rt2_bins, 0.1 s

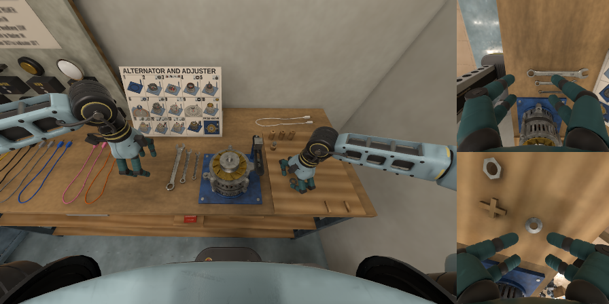R 388 -237 26, -3 7 -100, -93 -38 0, 35, tips 19 -26 110, 19 26 110, -19 26 110, -19 -26 110. L 379 259 164, 0 0 -100, 100 0 0, 55, tips 19 35 132, 19 -36 131, -19 -35 131, -19 35 131. Base. Head 0 54. Camera 126 0 578, 58 0 -81, 0 -100 0

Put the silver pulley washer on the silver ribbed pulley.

0 128 128 126 128 128 128 174 128 128 128 128 128 128 128 128 128 128 128 128 128 128 128 128 128 128 130 128 128 128 128 128 128 128 128 128 128 128 128 128 128 128 128 128
